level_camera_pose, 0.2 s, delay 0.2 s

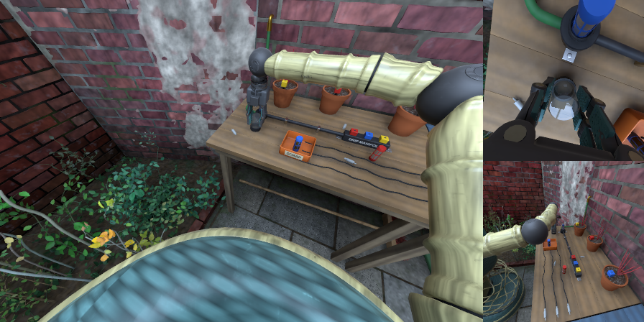R 66 428 616, 0 100 0, 93 0 -38, 42. Camera 479, 0 76 65, 100 0 0
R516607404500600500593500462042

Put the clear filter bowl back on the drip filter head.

R517592404500600500595500469032
